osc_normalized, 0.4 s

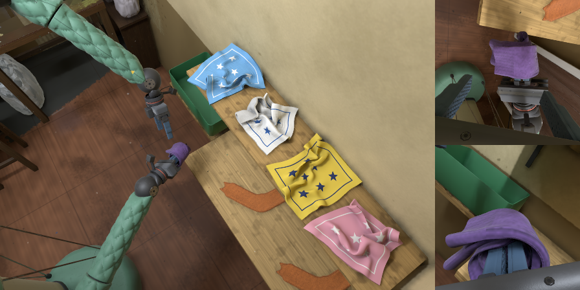R 777 107 925, 91 36 -21, 40 -61 68, 4. L 757 181 1010, -15 -54 -83, 6 -84 54, 93. Base. Camera 624 -423 2079, 23 37 -90, 83 -55 -2

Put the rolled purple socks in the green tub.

[0.000, 0.000, 0.000, 0.000, 0.000, 0.000, 0.99, 0.082, -0.105, -0.106, 0.275, 0.079, 0.181, -0.74, 0.000, 0.000, 0.000]
